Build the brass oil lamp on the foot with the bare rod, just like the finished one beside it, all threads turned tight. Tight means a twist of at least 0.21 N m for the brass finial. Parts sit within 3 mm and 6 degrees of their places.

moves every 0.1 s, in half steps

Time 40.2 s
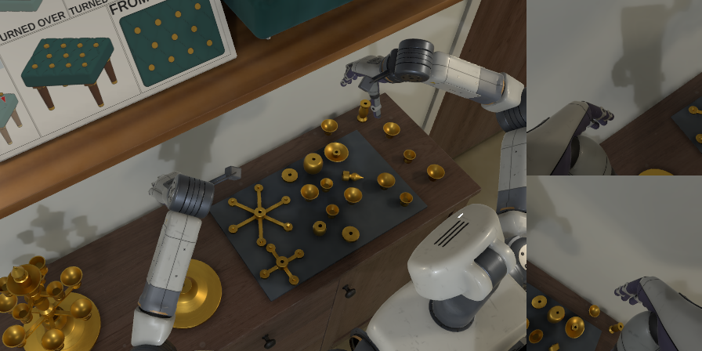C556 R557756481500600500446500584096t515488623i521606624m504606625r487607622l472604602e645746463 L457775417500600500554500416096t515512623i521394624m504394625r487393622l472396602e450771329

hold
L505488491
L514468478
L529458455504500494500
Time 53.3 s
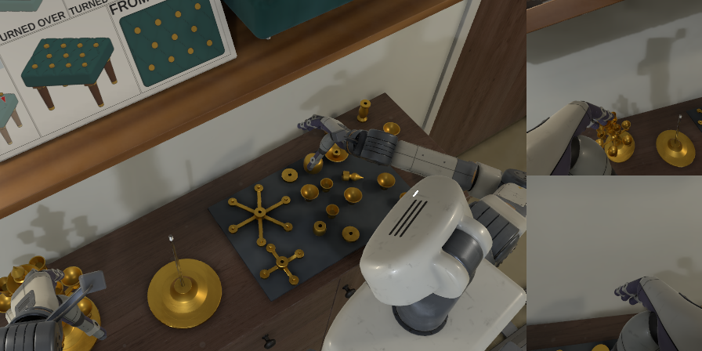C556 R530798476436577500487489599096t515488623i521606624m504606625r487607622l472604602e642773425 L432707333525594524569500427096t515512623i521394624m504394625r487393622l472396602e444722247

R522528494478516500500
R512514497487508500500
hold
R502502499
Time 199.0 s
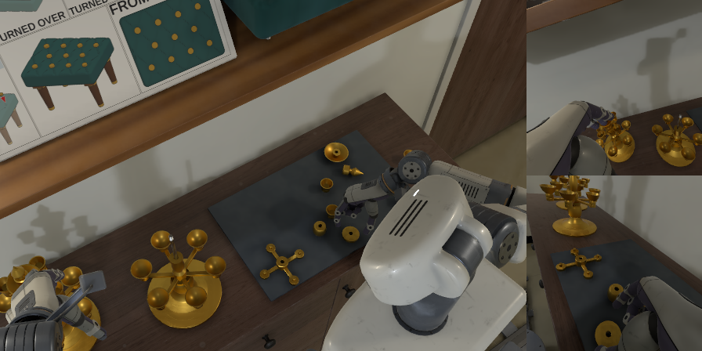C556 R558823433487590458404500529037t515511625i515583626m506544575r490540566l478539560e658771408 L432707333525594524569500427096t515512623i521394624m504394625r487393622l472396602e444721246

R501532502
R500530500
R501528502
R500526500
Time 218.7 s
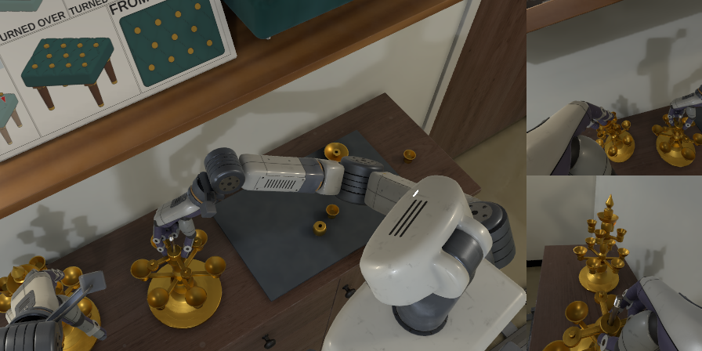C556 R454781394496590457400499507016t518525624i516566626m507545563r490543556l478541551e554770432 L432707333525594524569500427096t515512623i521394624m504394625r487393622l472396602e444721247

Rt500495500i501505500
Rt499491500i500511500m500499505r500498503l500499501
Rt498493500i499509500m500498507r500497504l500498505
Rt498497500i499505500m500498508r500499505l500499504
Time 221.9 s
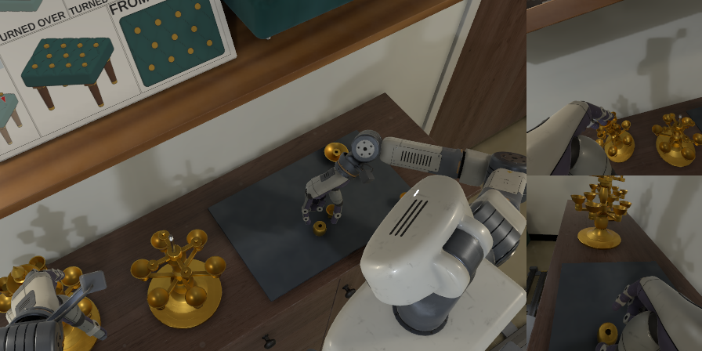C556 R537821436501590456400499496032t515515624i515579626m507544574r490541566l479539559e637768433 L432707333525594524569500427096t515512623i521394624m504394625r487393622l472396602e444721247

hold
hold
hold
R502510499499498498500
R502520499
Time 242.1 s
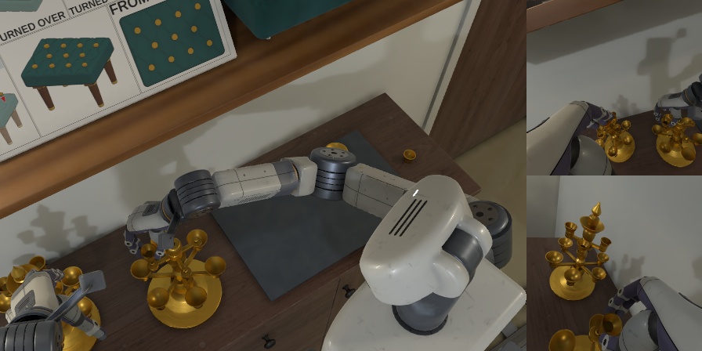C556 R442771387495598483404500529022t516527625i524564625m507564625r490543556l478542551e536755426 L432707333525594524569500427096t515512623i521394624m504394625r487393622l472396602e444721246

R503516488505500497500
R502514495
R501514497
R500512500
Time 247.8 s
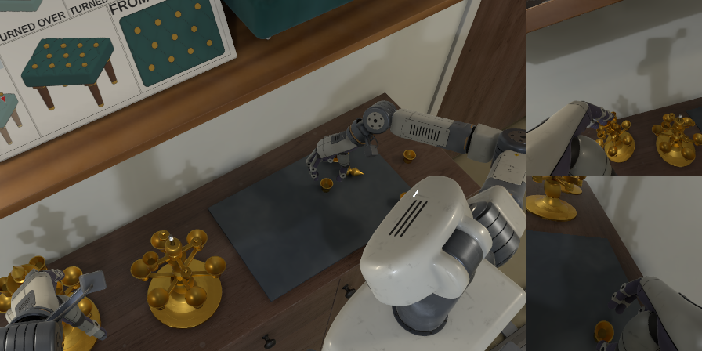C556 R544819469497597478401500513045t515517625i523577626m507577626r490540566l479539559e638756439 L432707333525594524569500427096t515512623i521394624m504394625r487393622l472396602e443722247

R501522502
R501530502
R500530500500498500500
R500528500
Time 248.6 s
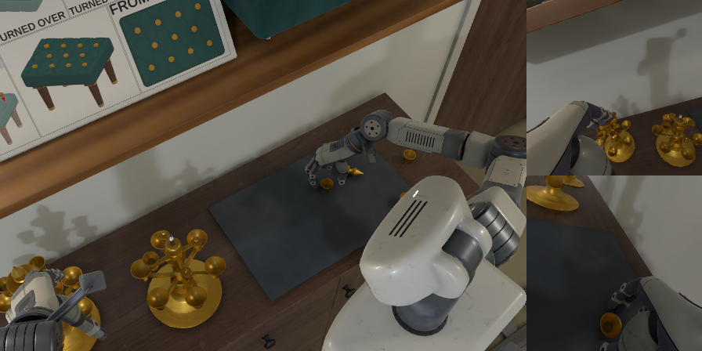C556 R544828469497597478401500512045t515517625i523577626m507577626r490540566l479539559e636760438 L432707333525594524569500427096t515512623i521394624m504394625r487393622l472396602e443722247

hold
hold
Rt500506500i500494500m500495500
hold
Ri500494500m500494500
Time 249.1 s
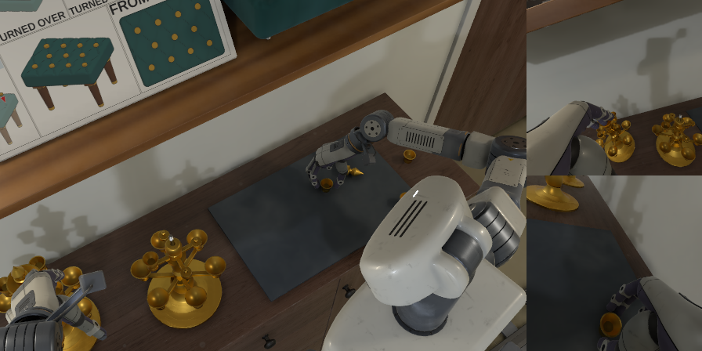C556 R544828469497597478401500512036t515522625i523572626m507573626r490540566l479539559e636760438 L432707333525594524569500427096t515512623i521394624m504394625r487393622l472396602e443722247

Rt500505500i500494500m500494500
Rt500505500i500494500m500494500
Rt500505500i500494500m500494500
Rt500506500i500493500m500494500
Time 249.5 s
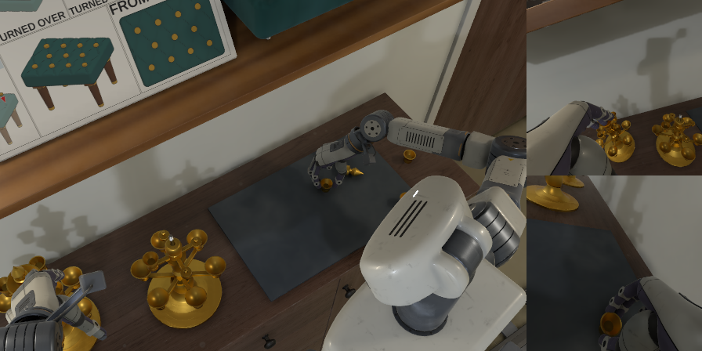C556 R544828469497597478401500512026t515525625i524566626m507566626r490540566l479539559e636760438 L432707333525594524569500427096t515512623i521394624m504394625r487393622l472396602e443722247

Rt500501499i500499499m500494499
Rt500504499i500497499m500499499
Rt500509498i499495499m499498499r500500499l500501499
Rt501514497i499493499m499497499r500500497l500500497
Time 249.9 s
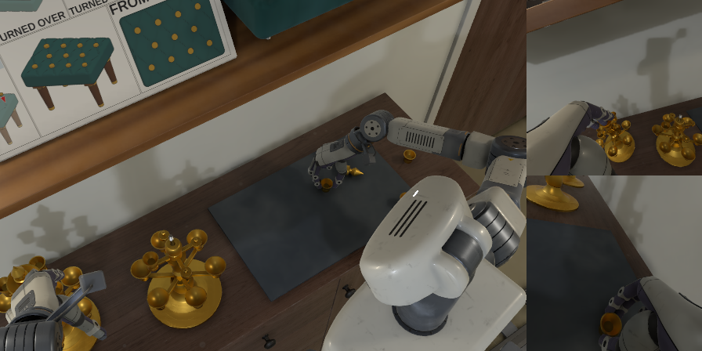C556 R544828469497597478401500512024t515526625i524565626m506565625r490540565l479539559e636760438 L432707333525594524569500427096t515512623i521394624m504394625r487393622l472396602e443722247

Rt501511498i499494499l501500497
R500494500i499494498r500500497l501500497
R500482500r500500497l501501497
R496464497
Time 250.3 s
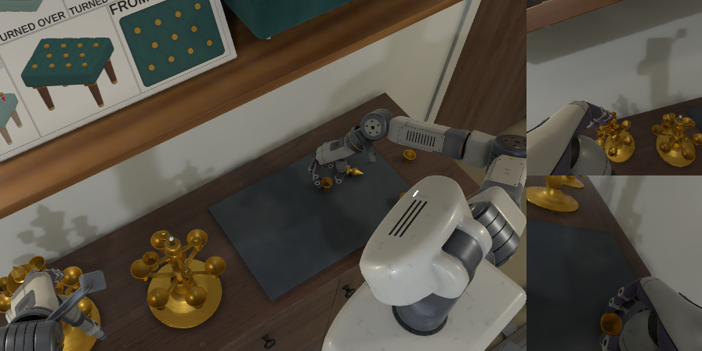C556 R544826469497597478401500512023t515526625i524565626m506564626r490540561l479540555e637759438 L432707333525594524569500427096t515512623i521394624m504394625r487393622l472396602e443722247

R486446489500502500500r500500497l500500498
R467438473500504500500r500501497l500500498
R445438455499508498500t502512497i499493498m500496498
R427446440499510498500t502513497i499492498m500495498r500501498l500501498e476496516
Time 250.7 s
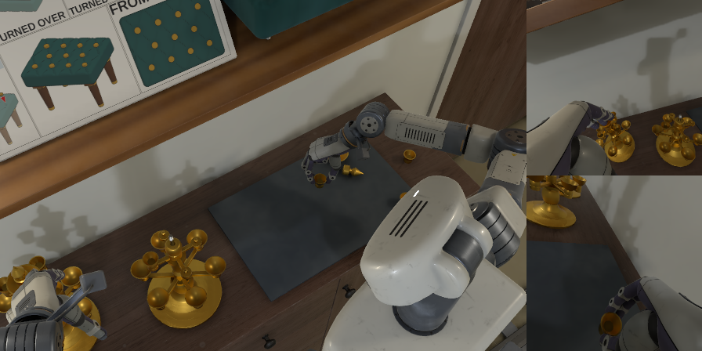C556 R536814463497597478401500516023t515527625i523565626m506564625r490541558l479540553e637756440 L432707333525594524569500427096t515512623i521394624m504394625r487393622l472396602e443722247

R416448431500510500500r500501498e466508516
R415448430500510500500
R415448430498512501500r500501499l500501499
R415448430498512501500r499501499
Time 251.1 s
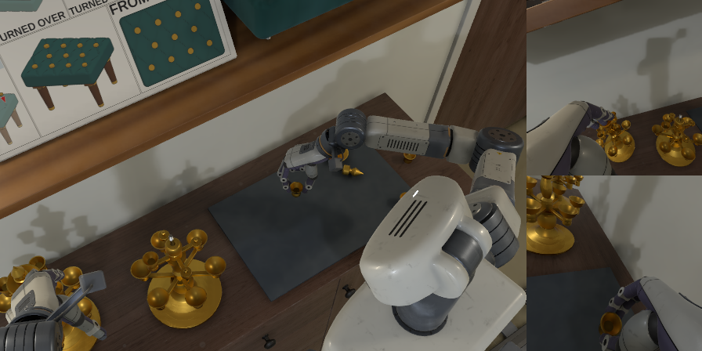C556 R520804449495597478403500523023t515527625i524565626m506564625r490542557l478541551e629759443 L432707333525594524569500427096t515512623i521394624m504394625r487393622l472396602e443722247

R415448430500512500500
R415448430500510500500
R416448431500510500500
R415448430500510500500
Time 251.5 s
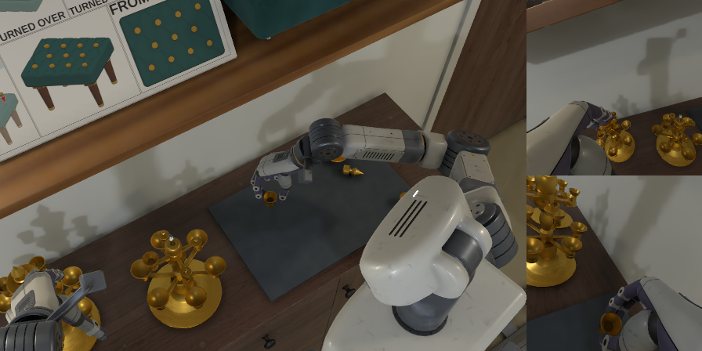C556 R503794436494597478404500530023t515527625i524565626m506564625r490542556l478541551e613765446 L432707333525594524569500427096t515512623i521394624m504394625r487393622l472396602e443722247

R415448430501512502500
R418450431500512500500
R416448431500512500500
R416448431500510500500
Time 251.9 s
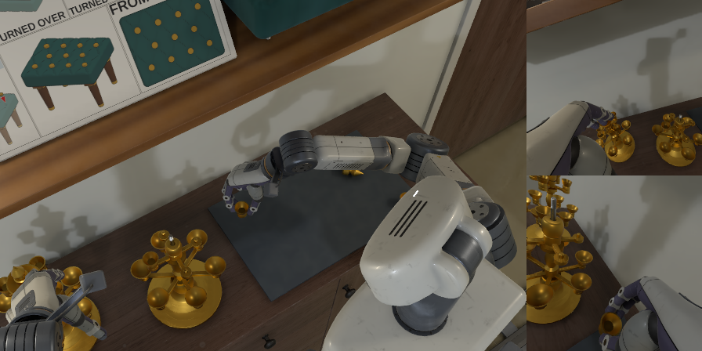C556 R487784422492597479407500537023t515527625i524565626m506564625r490542556l478541551e591768446 L432707333525594523569500427096t515512623i521394624m504394625r487393622l472396602e443722247

R415448430501510502500
R418450431500510500500
R422452435500510500500
R434458445500510500500
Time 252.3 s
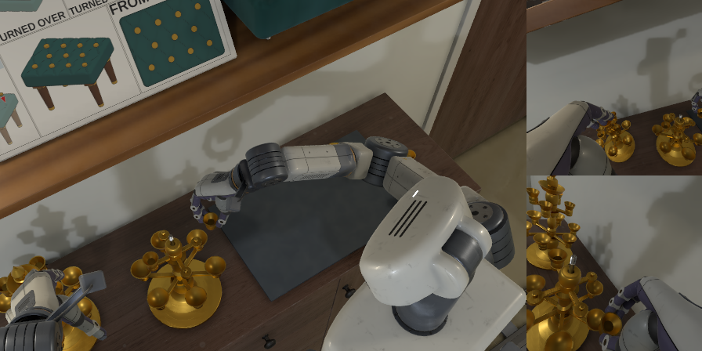C556 R471775409491597479410500543023t515527625i524565626m506564625r490542556l478541551e567766442 L432707333525594523569500427096t515512623i521394624m504394625r487393622l472396602e443722247

R452470459e434476483
R474482477501504502500e464484490
R491494491
R499498498
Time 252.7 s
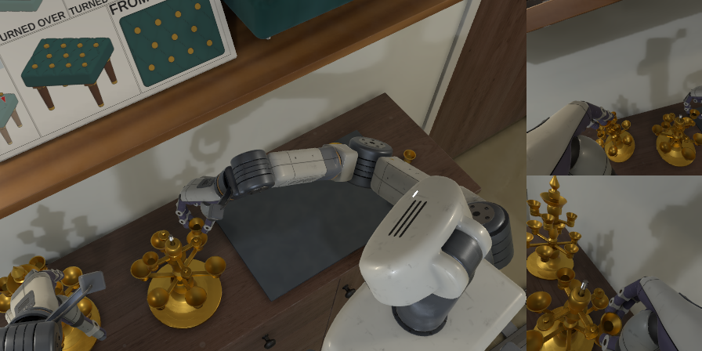C556 R466771404489597480411500546023t515527625i524565626m506564625r490542556l478541551e558763439 L432707333525594524569500427096t515512623i521394624m504394625r487393622l472396602e443722247

R501500502500500500500
hold
R499500498
R497502490
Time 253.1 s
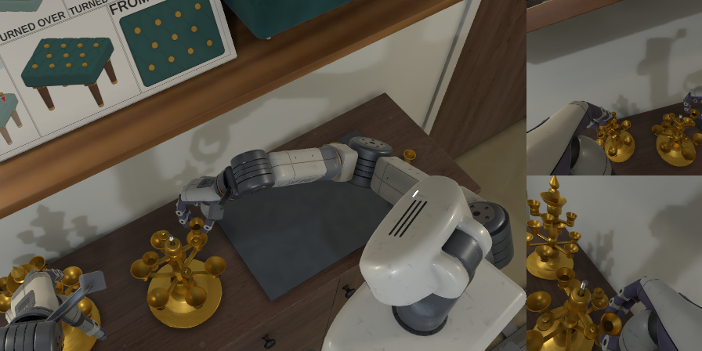C556 R466772404489597480411500546023t515527625i524565626m506564625r490542556l478541551e558763439 L432707333525594524569500427096t515512623i521394624m504394625r487393622l472396602e443722247

R498504481502500499500
R496506478
R496510478t500513497r500501500
R497512484
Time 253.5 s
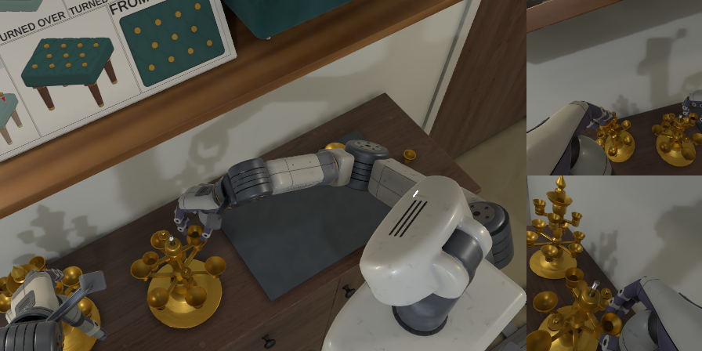C556 R465773400490598481411500546023t515527625i524565626m506564625r490543556l478541551e556763437 L432707333525594524569500427096t515512623i521394624m504394625r487393622l472396602e443722247

R499514494
R500512500
R501510502
R500506500
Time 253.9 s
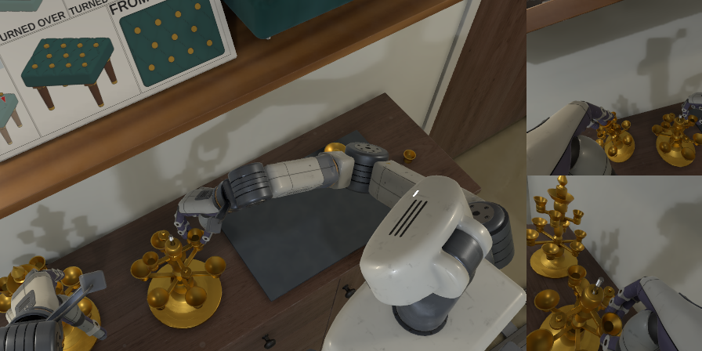C556 R465775400490598481411500546022t514527625i524565626m506564625r490543556l478541551e556765437 L432707333525594524569500427096t515512623i521394624m504394625r487393622l472396602e443722247

hold
hold
Rt502510498i499494498m500497499
Rt501503500i500498500m500499500
Rt500499500i500501500m500501500
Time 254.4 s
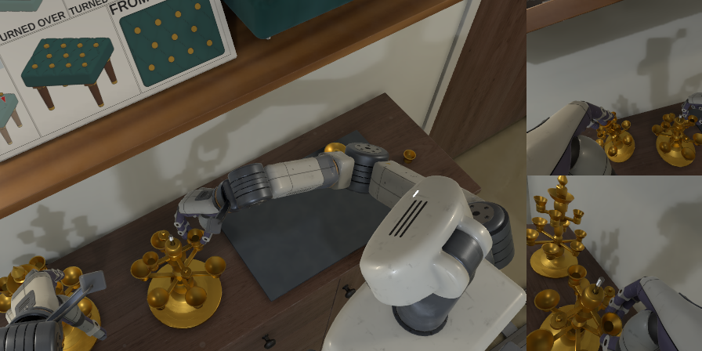C556 R465775400490598481411500546023t514526625i524565626m506564625r490543556l478541551e556765437 L432707333525594524569500427096t515512623i521394624m504394625r487393622l472396602e443722247

Rt500497500i500503500m500503500
Rt500495500i500505500m500505500
Rt500489499i500513499m500512500r500498503l500500503
Rt501492499i500510499r500497504l500499503
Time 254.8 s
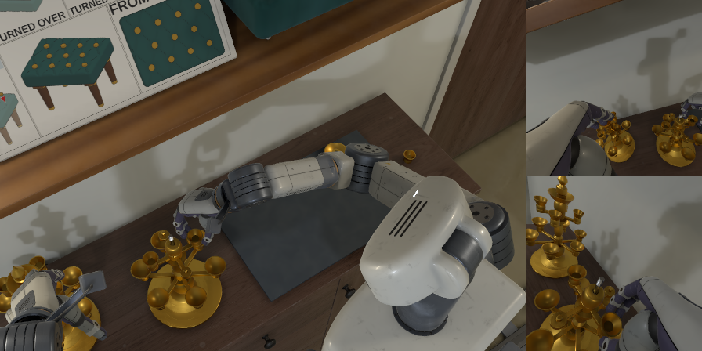C556 R465775400490598481411500546035t514521625i524571626m506570625r490542557l478541551e556765437 L432707333525594524569500427096t515512623i521394624m504394625r487393622l472396602e443722247

Rt501496500r500498506l501498506
Ri500501500l500499504
Rl500500503
R500498500r500500502l500500502
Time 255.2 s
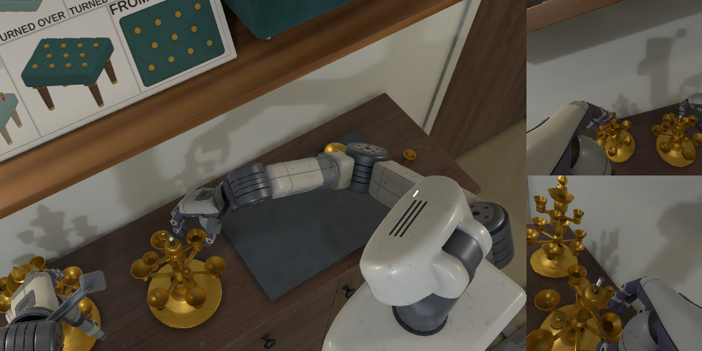C556 R465775400490598481411500546046t515516625i524577625m506577625r490540563l478540557e556765437 L432707333525594524569500427096t515512623i521394624m504394625r487393622l472396602e443722247

R500484500r500500502
R505470502501498497500r500500502
R526470512501490497500r500500502l501500501
R549482523500478500500
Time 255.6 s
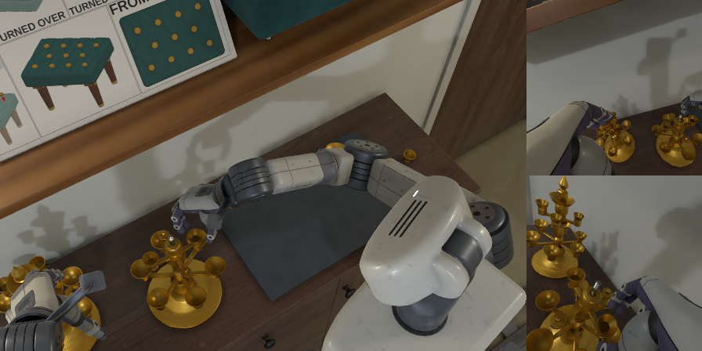C556 R467771400491598481410500544046t515517625i524577625m506577625r490540565l478540558e556763438 L432707333525594524569500427096t515512623i521394624m504394625r487393622l472396602e443722247

R577502536498468501500
R594514544498462501500l500499501
R602522547500460500500
R602522547500458500500
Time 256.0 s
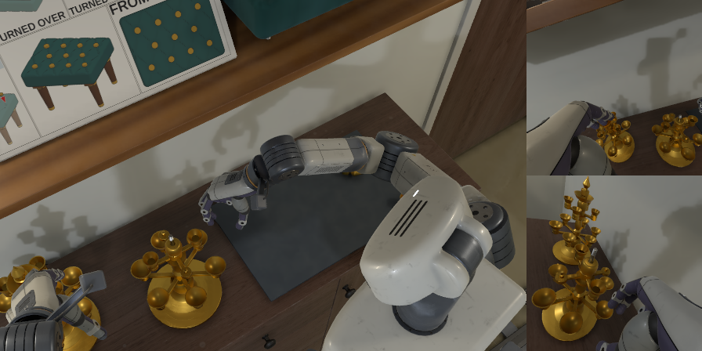C556 R483773408495598479402500521046t515517625i524577625m506577625r490540566l479539560e576765445 L432707333525594524569500427096t515512623i521394624m504394625r487393622l472396602e443722247

R601522545499456498500
R599522546497456499500
R599522546497458499500
R602524547499458498500
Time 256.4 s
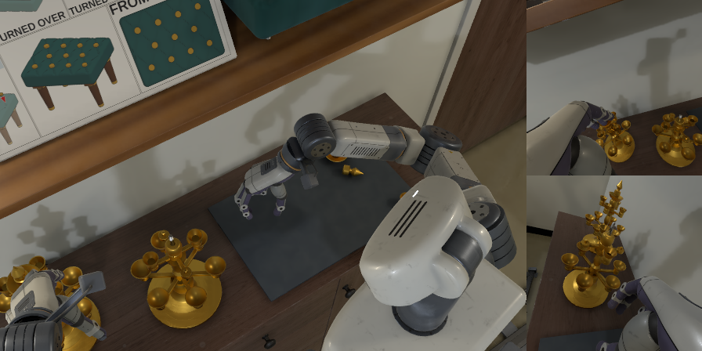C556 R503777417502598478400500492046t515517625i524577625m506577625r490540566l478539560e600764448 L432707333525594524569500427096t515512623i521394624m504394625r487393622l472396602e443722247

R601524545500458500500
R601526545500456500500
R599528546500456500500
R598530544499458498500
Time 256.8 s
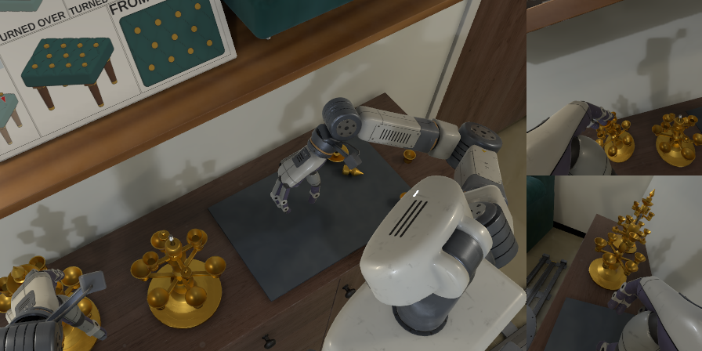C556 R521782425507598480405500468046t515517625i524577625m506577625r490540566l478539560e619760446 L432707333525594524569500427096t515512623i521394624m504394625r487393622l472396602e443722247

R598534544499458498500
R598536544499458498500
R596538543500456500500
R593540542500456500500
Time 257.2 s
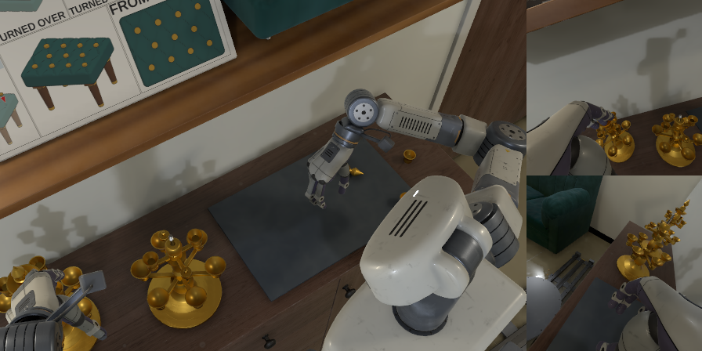C556 R543789434513598483420500440046t515517625i524577625m506577625r490540566l478539560e632755443 L432707333525594524569500427096t515512623i521394624m504394625r487393622l472396602e443722247

R596544543500456500500
R596544543499458498500
R598544542499458498500e529476491
R595544541499456498500e525476492
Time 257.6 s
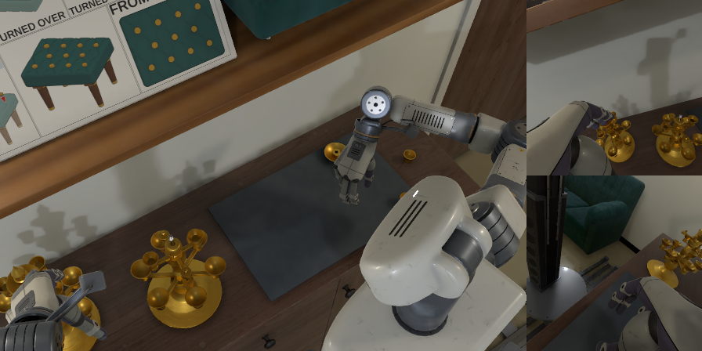C556 R562798443518597487440500420046t515517625i524577625m506577625r490540566l478539560e639751441 L432707333525594524569500427096t515512623i521394624m504394625r487393622l472396602e443722247

R595544541500456500500
R595544541500458500500
R595544541500458500500
R595544541502458499500
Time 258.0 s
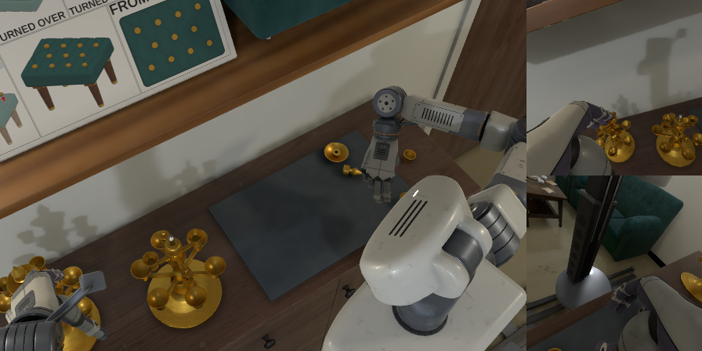C556 R581806451521598492465500406046t515517625i524577625m506577625r490540566l478539560e643747439 L432707333525594524569500427096t515512623i521394624m504394625r487393622l472396602e444721247

R587546538502460499500
R573548532500466500500
R545550521499480498500
R518544509
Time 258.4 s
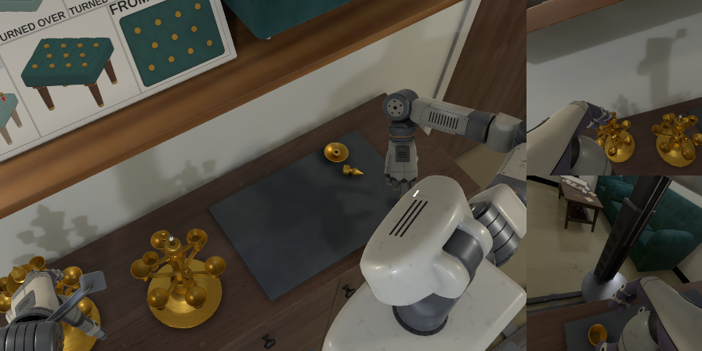C556 R595815458522597496487499401046t515517625i524577625m506577625r490540566l478539560e645747438 L432707333525594524569500427096t515512623i521394624m504394625r487393622l472396602e444721247

R501528502502498499500
hold
hold
hold
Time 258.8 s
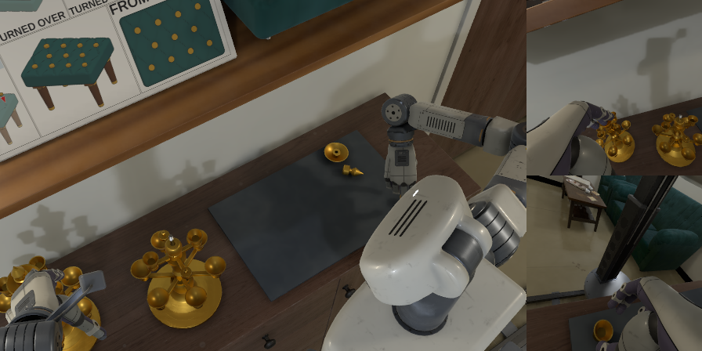C556 R595819458522597497488500401046t515517625i524577625m506577625r490540566l478539560e644748438 L432707333525594524569500427096t515512623i521394624m504394625r487393622l472396602e444721247

R500500500
R500506500
R500516500
R500526500
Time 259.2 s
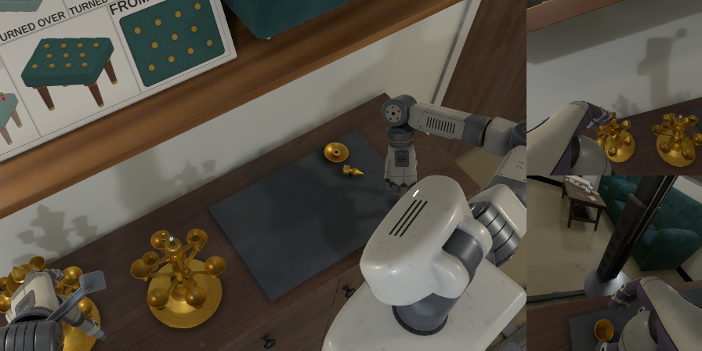C556 R595820458522597497488500401046t515517625i524577625m506577625r490540566l478539560e644749438 L432707333525594524569500427096t515512623i521394624m504394625r487393622l472396602e444721247

R500530500
R500530500
R500528500
R500520500
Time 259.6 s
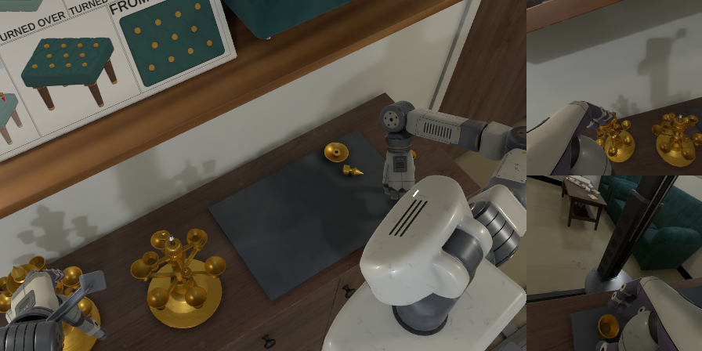C556 R595826458522597497488500401046t515517625i524577625m506577625r490540566l478539560e642752438 L432707333525594524569500427096t515512623i521394624m504394625r487393622l472396602e444721247

R500514500
hold
R500504500
hold
Rt500506500i500495500m500495500
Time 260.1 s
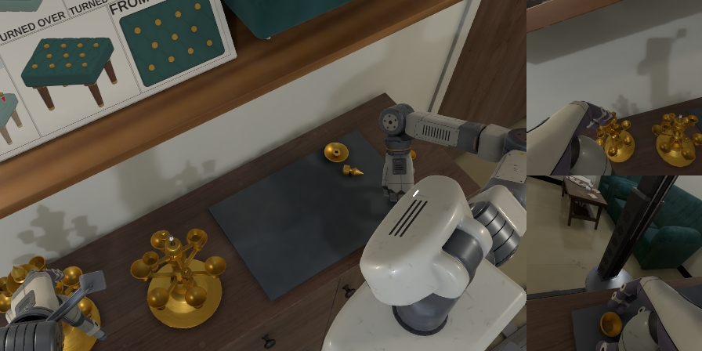C556 R595828458522597497487500401046t515517625i524577625m506577625r490540566l478539560e642753438 L432707333525594524569500427096t515512623i521394624m504394625r487393622l472396602e444721247

hold
Rt500506500i500495500m500495500
Rt500505499i500495500m500495500
Rt500505499i500495500m500495500
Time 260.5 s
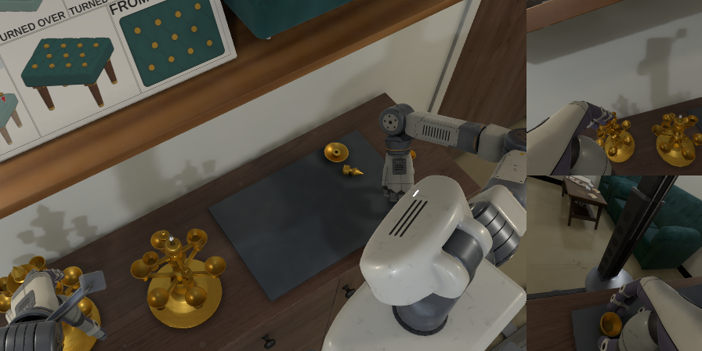C556 R595828458522597497488500401033t515523625i524571625m506571625r490540566l478539560e642753438 L432707333525594524569500427096t515512623i521394624m504394625r487393622l472396602e444721247

Rt500505500i500495500m500495500
Ri500495500m500495500
Rt500498500i500499500m500495500
Rm500495500
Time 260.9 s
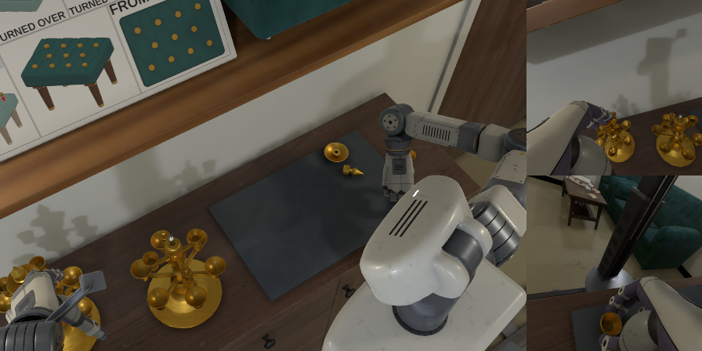C556 R595828458522597497488500401026t515526625i524567626m506565626r490540566l478539560e642753438 L432707333525594524569500427096t515512623i521394624m504394625r487393622l472396602e444721247

Rt500505499i500498499m500499499
Rt501512498i499496499m500499499r500500499l501501498
Rr500500497
R500492500i499496499m500497499l501500497
